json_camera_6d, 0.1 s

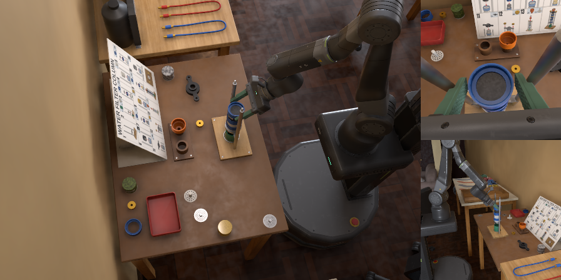R 94 -110 1460, -74 41 54, -19 -89 42, 66. Base. Camera 1499, 3 -43 -90
{"arm": {"position": [0.094, -0.110, 1.460], "rotation": [-0.648, -0.206, -0.733, -0.190, -0.888, 0.418], "gripper": 0.066}, "base": [0.000, 0.000, 0.000]}

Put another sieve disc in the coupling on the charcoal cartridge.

{"arm": {"position": [0.102, -0.114, 1.455], "rotation": [-0.648, -0.207, -0.733, -0.190, -0.888, 0.419], "gripper": 0.066}, "base": [0.000, 0.000, 0.000]}
